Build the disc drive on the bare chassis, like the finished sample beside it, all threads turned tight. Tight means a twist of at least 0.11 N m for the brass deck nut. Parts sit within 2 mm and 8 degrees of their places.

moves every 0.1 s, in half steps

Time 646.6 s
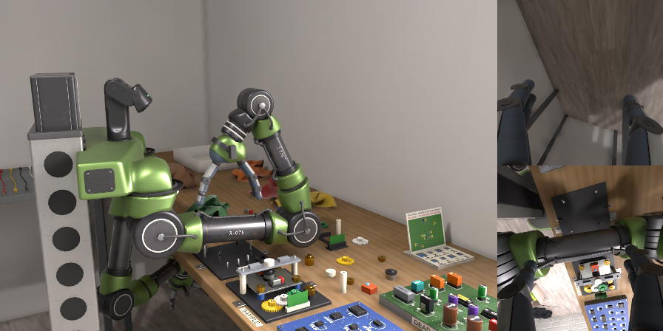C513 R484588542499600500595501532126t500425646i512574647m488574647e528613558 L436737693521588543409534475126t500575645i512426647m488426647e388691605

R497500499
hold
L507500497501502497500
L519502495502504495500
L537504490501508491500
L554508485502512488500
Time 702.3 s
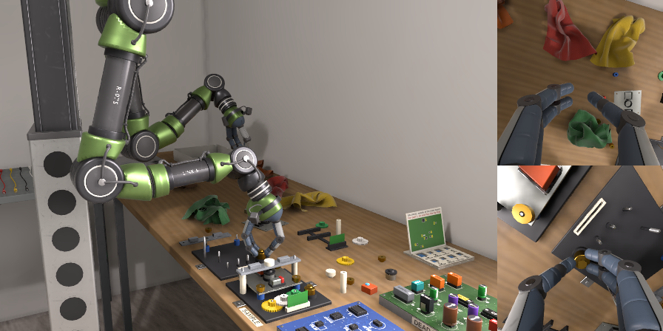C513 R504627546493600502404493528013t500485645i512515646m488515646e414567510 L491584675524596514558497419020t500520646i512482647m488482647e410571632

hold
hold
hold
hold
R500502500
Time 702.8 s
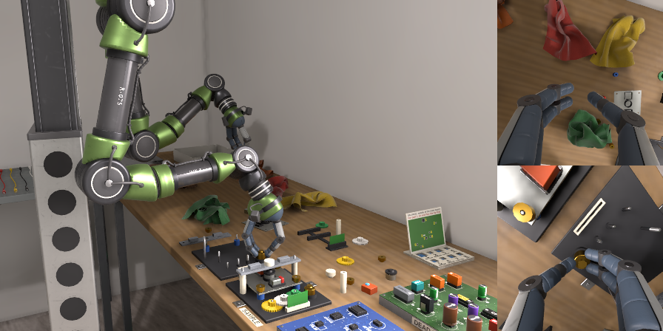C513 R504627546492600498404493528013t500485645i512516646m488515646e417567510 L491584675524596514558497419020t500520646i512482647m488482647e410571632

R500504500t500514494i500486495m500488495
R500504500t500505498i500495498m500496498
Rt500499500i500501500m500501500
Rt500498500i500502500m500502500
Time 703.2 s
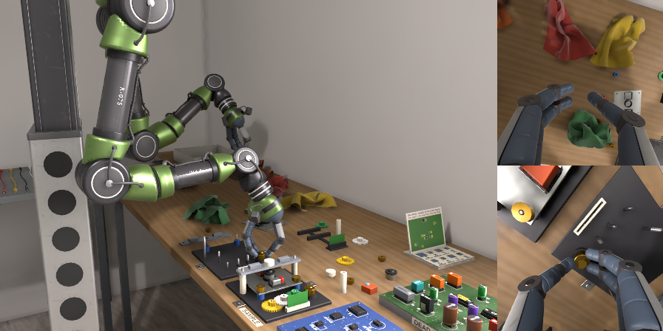C513 R504628546492600498404493528015t500484645i512517647m488517646e417567510 L491584675524596514558497419020t500520646i512482647m488482647e410571632

R498500501t500497500i500503500m500503500
Rt500497500m500503500
Ri500502500
Rm500501500
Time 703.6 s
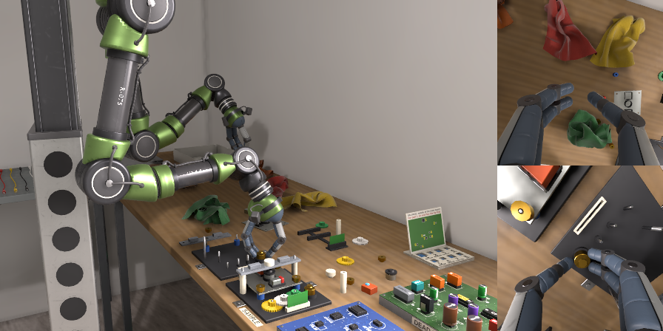C513 R505628546492600498404493528022t500481645i512520647m488520646e417567510 L491584675524596514558497419020t500520646i512482647m488482647e410571632

hold
Rt500499500
Rt500498500
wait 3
R506472498t500494500i500506499m500507500
R519446499
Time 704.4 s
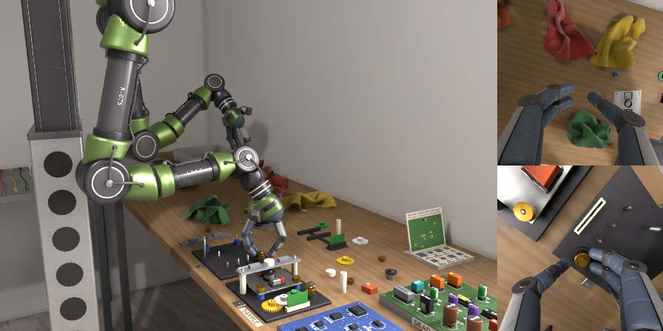C513 R505626546492600498404493528030t500476645i512523646m488523646e417567510 L491584675524596514558497419020t500520646i512482647m488482647e410571632

R558428499501496497500t500495500i500505500
R600428497500494496500m500502500
R638446495500494496500
R657466494502494495500
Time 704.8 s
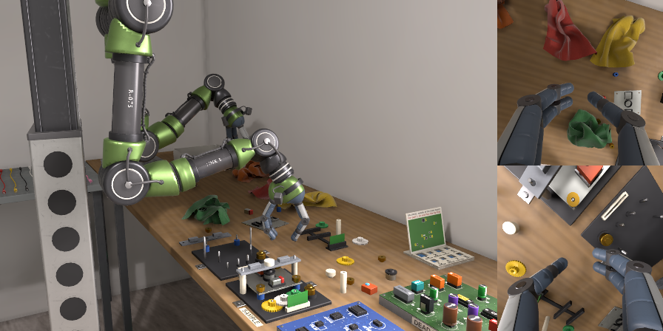C513 R522615546494600499403494525036t500473645i512527647m488526646e427570517 L491584675524596514558497419020t500520646i512482647m488482647e410571632

R666486495502492495500
R665498493502492493500
R654512493502492493500
R633524495502494493500
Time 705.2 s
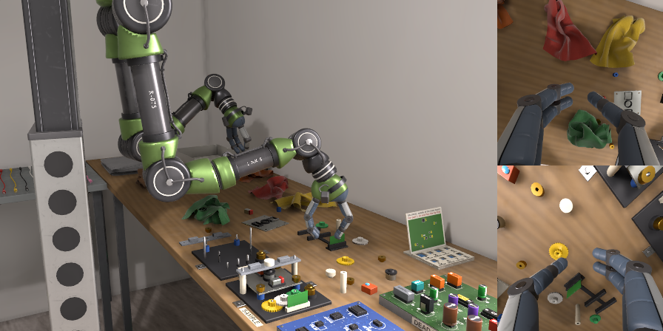C513 R549616546496600500402496521036t500473645i512527647m488526646e449571526 L491584675524596514558497419020t500520646i512482647m488482647e410571632

R593532496
R551532499500498496500
R519526499
hold
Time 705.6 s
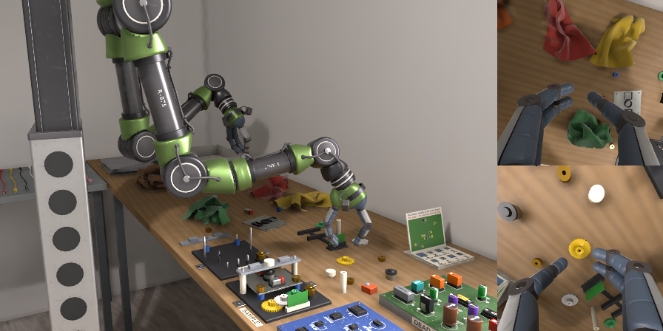C513 R558621546498600500402498520036t500473645i512527647m488526646e458570528 L491584675524596514558497419020t500520646i512482647m488482647e410571632

hold
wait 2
R498500501
hold
hold
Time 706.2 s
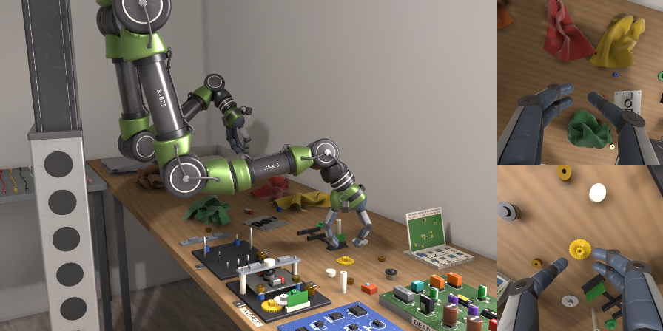C513 R558621546498600500402498520036t500473645i512527647m488526646e458570528 L491584675524596514558497419020t500520646i512482647m488482647e410571632

R497518499
R497534499
R497546499
R500544500
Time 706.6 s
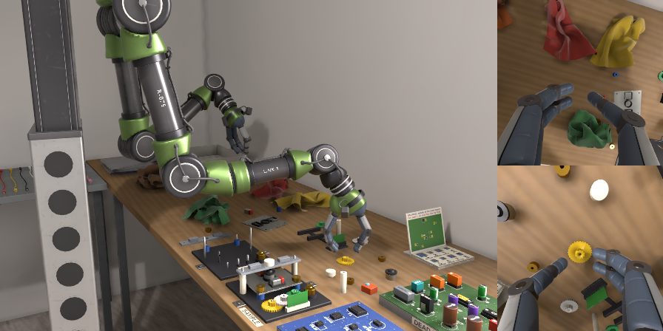C513 R558626546498600500402498520036t500473645i512527647m488526646e458570528 L491584675524596514558497419020t500520646i512482647m488482647e410571632

R500536500
R500528500t500504500i500496500m500496500
R497516499t500505500i500495500m500495500
R497508499i500495500
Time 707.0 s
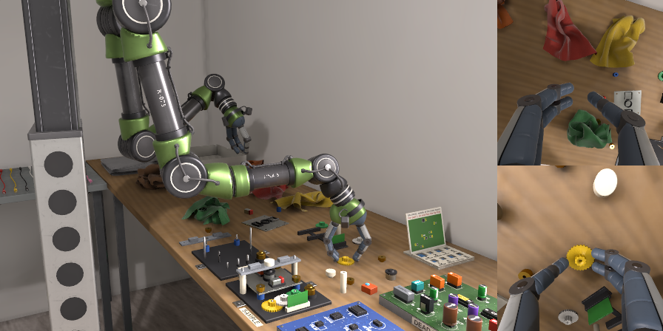C513 R558631546498600500402498520031t500475645i512524647m488524646e458570528 L491584675524596514558497419020t500520646i512482647m488482647e410571632

Rt500505500i500495500m500495500
Rt500505500i500495500m500495500
Ri500495500
Rt500505500i500495500m500495500
Rt500503499i500497499m500497499
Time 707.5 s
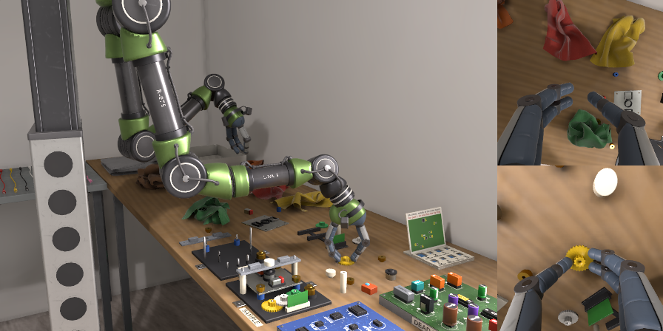C513 R558631546498600500402498520023t500480646i512520647m488520647e458570528 L491584675524596514558497419020t500520646i512482647m488482647e410571632

Rt500509496i500492497m500493497
Rt500514494i500488496m500489496
Rt500515494i500487496m500488496
hold
Ri500487495
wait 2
R495480498
R490456497
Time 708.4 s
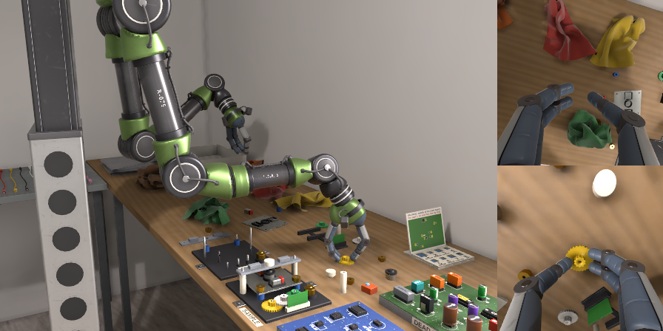C513 R558630546498600500402498520023t500480645i512520647m488520647e458570528 L491584675524596514558497419020t500520646i512482647m488482647e410571632

R471432497500498500500
R446424493
R416430490500496500500
R393442486
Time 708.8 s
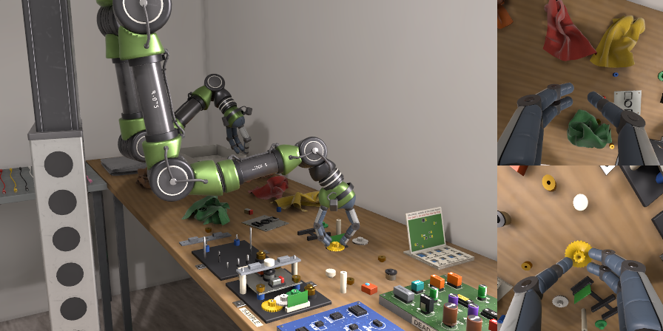C513 R549618545499600500402499518021t500480645i512521647m488516646e451571526 L491584675524596514558497419020t500520646i512482647m488482647e410571632

R371458484500496500500
R358470483500496500500
R351482482500494500500
R348490480
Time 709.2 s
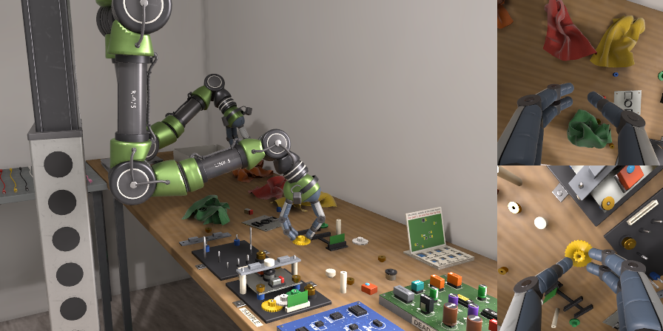C513 R526614542499600500401499516021t500480645i512521647m488516646e430571520 L491584675524596514558497419020t500520646i512482647m488482647e410571632

R350498480501494502500
R353502481
R355508482501496502500
R360516482500496500500
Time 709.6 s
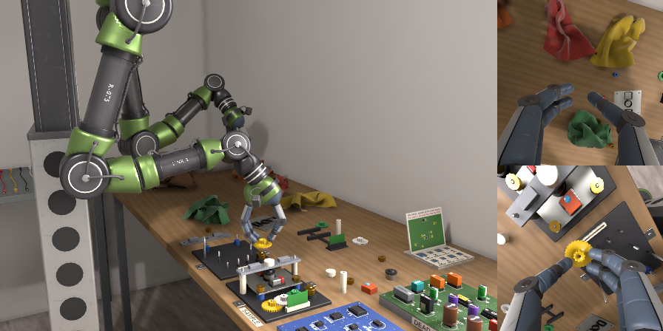C513 R502614538499600500401499513021t500480645i512521647m488516646e407564510 L491584675524596514558497419020t500520646i512482647m488482647e410571632

R367530484500494500500
R380542485
R416546488
R452542493
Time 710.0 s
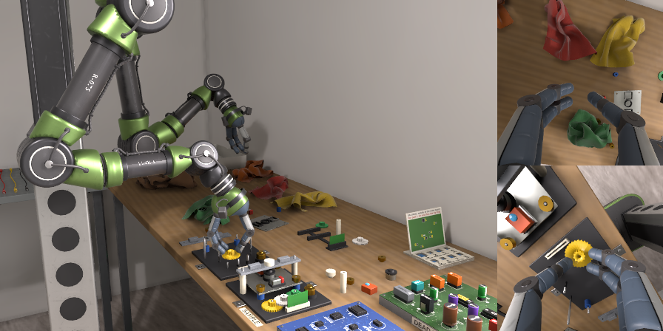C513 R484621536499600500401499511021t500480645i512521647m488516646e393554497 L491584675524596514558497419020t500520646i512482647m488482647e410571632

R481528497
R494516500
hold
hold
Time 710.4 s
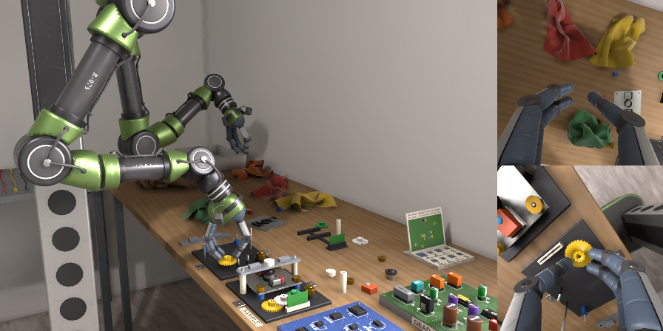C513 R482624536499600500401499511021t500480645i512521647m488516646e392553495 L491584675524596514558497419020t500520646i512482647m488482647e410571632

hold
R499500498506502500500
R497500499510504498500
R497500499514506497500
R497500499517508495500
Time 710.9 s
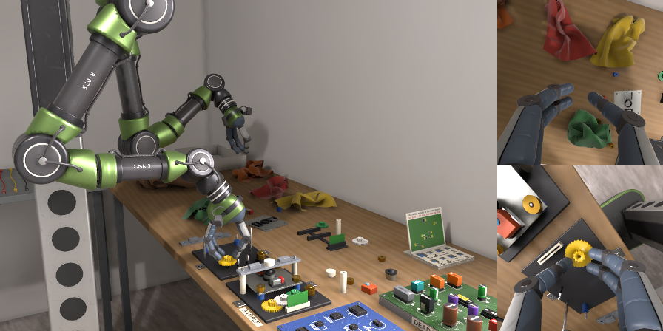C513 R482624536500600505401499513021t500480645i512521647m488516646e390552497 L491584675524596514558497419020t500520646i512482647m488482647e410571632

R497500499518508497500
R497500499517508495500
R497500499512506497500
R497500499
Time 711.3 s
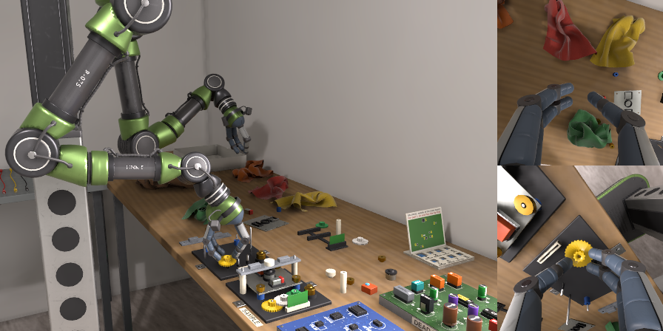C513 R482624536502599514401500517021t500480645i512521647m488516646e384550503 L491584675524596514558497419020t500520646i512482647m488482647e410571632

hold
hold
hold
R499500503494500502500
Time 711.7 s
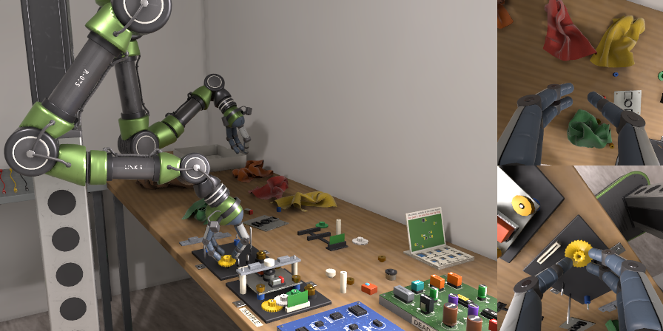C513 R482624536502599515402499518021t500480645i512521647m488516646e384550504 L491584675524596514558497419020t500520646i512482647m488482647e410571632

R500500504486500503500
R500500506480500504500
R502498506475500503500
R503498507475500503500
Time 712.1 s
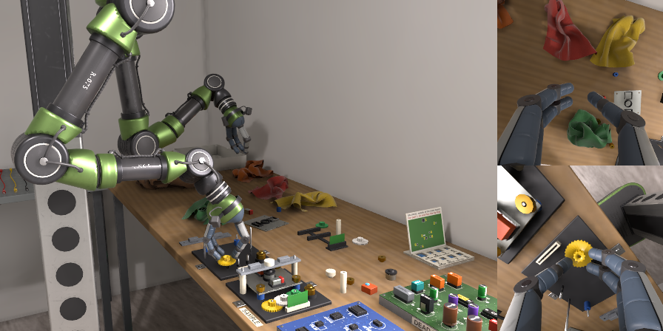C513 R482624537500600504402499517021t500480645i512521647m488516646e391552495 L491584675524596514558497419020t500520646i512482647m488482647e410571632

R503498507478500504500
R500500506484500504500
R499500503490500502500
hold
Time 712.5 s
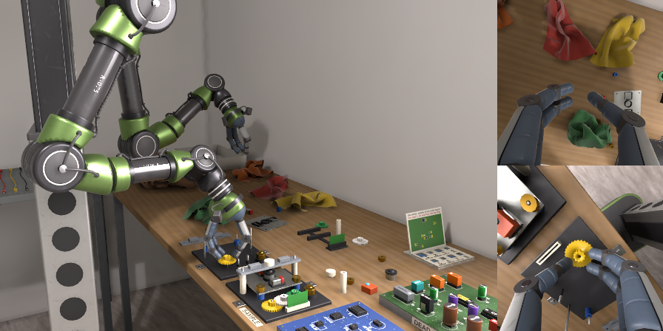C513 R482624537498600495402499518021t500480645i512521647m488516646e399555490 L491584675524596514558497419020t500520646i512482647m488482647e410571632

hold
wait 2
R500502500
R502506499
R502508499
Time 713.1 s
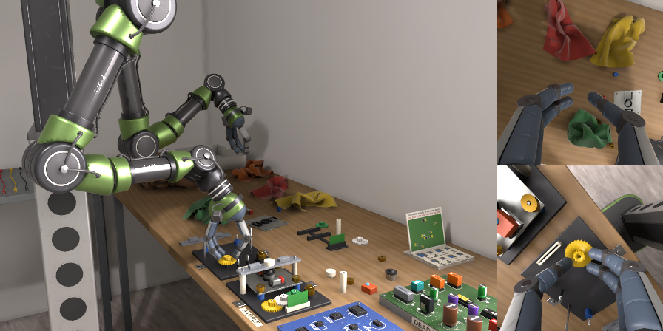C513 R483624537498600495402499517021t500480645i512521647m488516646e400555490 L491584675524596514558497419020t500520646i512482647m488482647e410571632

R499510498
R499512498
R497512499
hold
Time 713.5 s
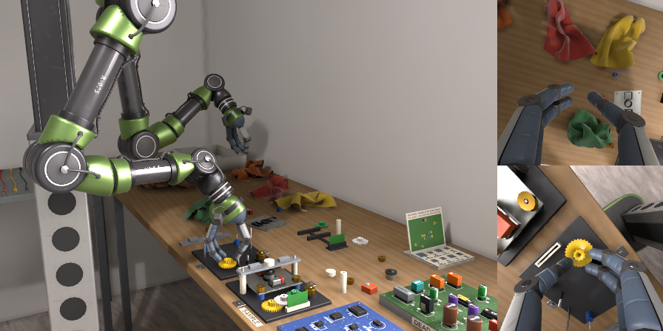C513 R483626537499600495402499517020t500481645i512521647m488514645e400556490 L491584675524596514558497419020t500520646i512482647m488482647e410571632

hold
hold
R499506498
R499512498
